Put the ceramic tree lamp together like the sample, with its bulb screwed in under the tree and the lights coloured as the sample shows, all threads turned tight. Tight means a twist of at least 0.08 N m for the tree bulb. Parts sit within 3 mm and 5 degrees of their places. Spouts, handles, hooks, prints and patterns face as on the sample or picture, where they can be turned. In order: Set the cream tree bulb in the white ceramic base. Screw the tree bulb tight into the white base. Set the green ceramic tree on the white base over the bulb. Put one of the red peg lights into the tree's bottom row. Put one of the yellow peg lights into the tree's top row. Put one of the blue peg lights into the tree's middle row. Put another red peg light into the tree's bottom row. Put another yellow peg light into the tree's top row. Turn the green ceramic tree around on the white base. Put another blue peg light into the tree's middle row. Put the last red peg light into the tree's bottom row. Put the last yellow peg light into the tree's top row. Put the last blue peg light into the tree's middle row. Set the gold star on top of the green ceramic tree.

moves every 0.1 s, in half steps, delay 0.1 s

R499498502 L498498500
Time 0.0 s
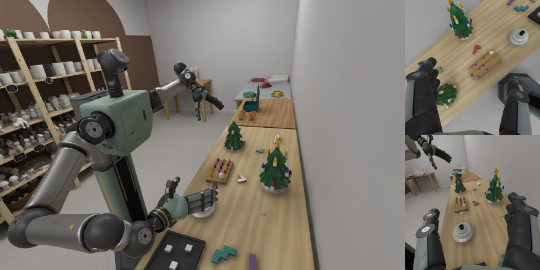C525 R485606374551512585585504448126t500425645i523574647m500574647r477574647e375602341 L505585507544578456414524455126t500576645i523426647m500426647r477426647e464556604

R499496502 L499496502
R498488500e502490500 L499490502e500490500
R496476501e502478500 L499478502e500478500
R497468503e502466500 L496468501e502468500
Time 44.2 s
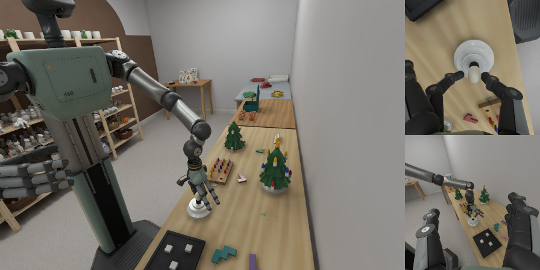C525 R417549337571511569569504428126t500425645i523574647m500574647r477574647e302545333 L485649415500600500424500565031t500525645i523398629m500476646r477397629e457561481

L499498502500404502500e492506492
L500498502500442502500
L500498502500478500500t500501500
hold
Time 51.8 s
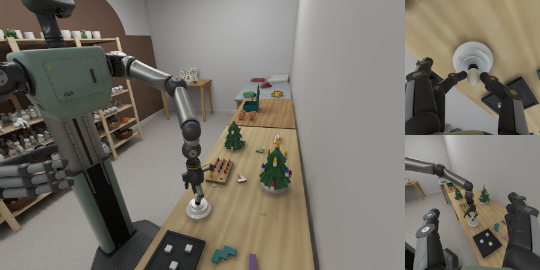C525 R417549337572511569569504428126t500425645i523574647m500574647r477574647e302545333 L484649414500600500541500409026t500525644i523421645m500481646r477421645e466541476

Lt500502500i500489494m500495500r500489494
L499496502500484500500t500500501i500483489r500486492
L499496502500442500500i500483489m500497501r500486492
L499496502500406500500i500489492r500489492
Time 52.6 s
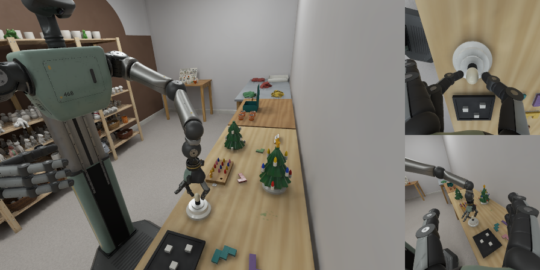C525 R417549337571511569569504428126t500425645i523574647m500574647r477574647e302545333 L484648414500600500597500476034t500527645i523400631m500475647r477403634e465547478

L500496502500392500500r500496496
L499494502500392500500r500496496
L499494504500392502500
L501494504499392502500
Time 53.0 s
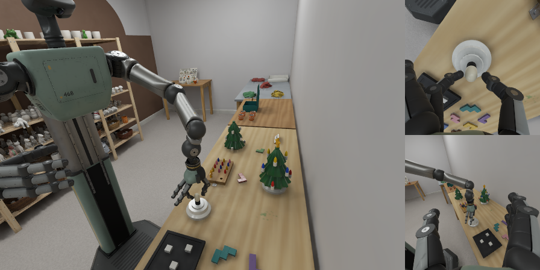C525 R417549337571511569569504428126t500425645i523574647m500574647r477574647e302545333 L484647414501600500584499554034t500527645i523398629m500475647r477401632e463552480

L501496504500392500500
L500494502500390500500
L499494502500390502500
L499496502500392502500
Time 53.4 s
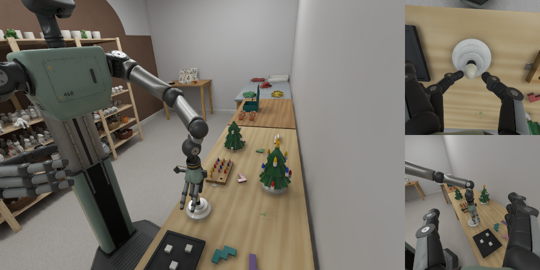C525 R417549337571511569569504428126t500425645i523574647m500574647r477574647e302545333 L484646414500600500519500598034t500527645i523398629m500475647r477400632e460556480

L499494504500392500500
L499494504500392500500
L501494504498392500500e493508498
L499496504498392500500
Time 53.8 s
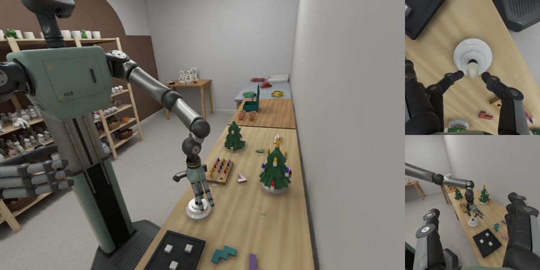C525 R417549337572511569569504428126t500425645i523574647m500574647r477574647e302545333 L484646414500600500441500580034t500527645i523398629m500475647r477400632e458559481

L501494504500392500500
L499496504500392502500
L499494502500392502500
L498488500498410500500e501498496
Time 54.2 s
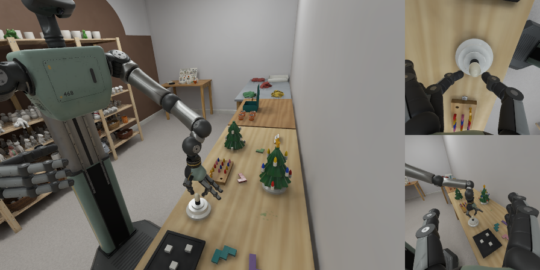C525 R417549337572511569569504428126t500425645i523574647m500574647r477574647e302545333 L484645414500600500401500512034t500527645i523398629m500475647r477400632e456562480

L498476500498450500500e527466502
L501460506e543442506
L510444516e550428513
L522436530498498500500e548432528
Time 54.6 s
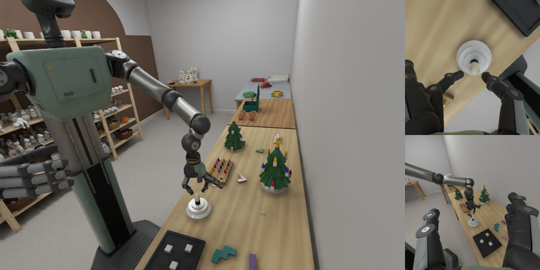C525 R417549337572511569569504428126t500425645i523574647m500574647r477574647e302545333 L485639414501600499402500480034t500527645i523398629m500475647r477400632e464552483

L543446551494492499500
L562464569489486498500
L571474580489482497500
L573478579489482497500
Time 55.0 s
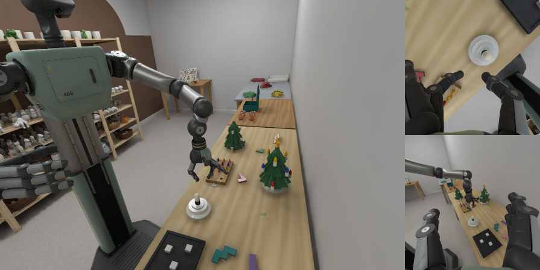C525 R417549337571511569569504428126t500425645i523574647m500574647r477574647e302545333 L496629426502600494404501472034t500527645i523398629m500475647r477400632e470546500

L571480580489484497500
L569480580489484497500
L563478583489484497500
L558476589491482496500t500499500m500501500r500497497
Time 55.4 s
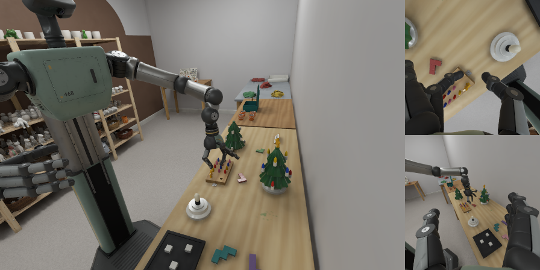C525 R417549337572511569569504428126t500425645i523574647m500574647r477574647e302545333 L511624443506599486408500460034t500527645i523398629m500475647r477400632e471544517

L556476594490476492500t500496499i500501501m500506498r500498498e495480580
L551476593490472492500t500498500i500499500m500501500r500496496
L545476594490470492500t500499500r500496496e478498577
L541474595489468490500r500496496e466522570
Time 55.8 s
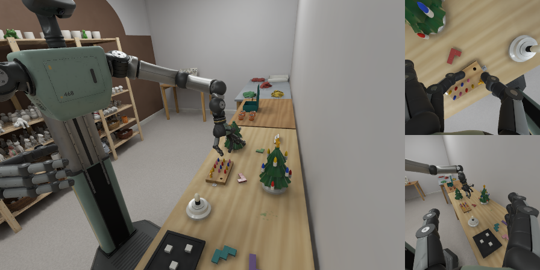C525 R417549337571511569569504428126t500425645i523574647m500574647r477574647e302545333 L523619462514597481417501444029t500525645i523397629m500478646r477401632e468541536

L538474596491468490500e459532561
L537474602492468492500e458530557
L533476601492470492500e457530552
L531476602491468490500e454528548
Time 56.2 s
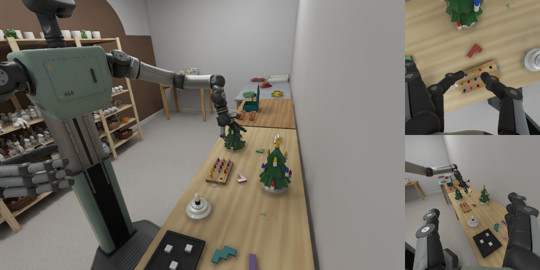C525 R417549337572511569569504428126t500425645i523574647m500574647r477574647e302546333 L532614483525594479433502426031t500525645i523399630m500477647r477401632e458548549

L527480603489468490500e453526544
L523482605491470490500e453520544
L518486607493474489500e456504550
L515488605493480489500
